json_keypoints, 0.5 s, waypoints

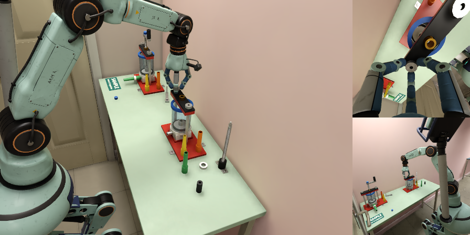R 503 139 213, 0 0 -100, -100 -8 0, 28, tips 0 -21 146, 19 11 147, -19 11 146. Base. Camera 158 -691 741, 31 73 -60, 93 -36 3
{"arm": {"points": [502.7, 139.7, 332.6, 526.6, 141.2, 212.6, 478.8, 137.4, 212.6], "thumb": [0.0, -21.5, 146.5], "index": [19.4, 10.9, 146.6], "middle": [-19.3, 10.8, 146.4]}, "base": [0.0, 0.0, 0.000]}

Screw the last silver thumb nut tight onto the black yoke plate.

{"arm": {"points": [502.7, 139.5, 332.7, 516.0, 138.7, 212.7, 489.2, 139.7, 212.7], "thumb": [0.0, -12.6, 143.5], "index": [8.7, 4.5, 142.1], "middle": [-6.2, 3.8, 141.3]}}
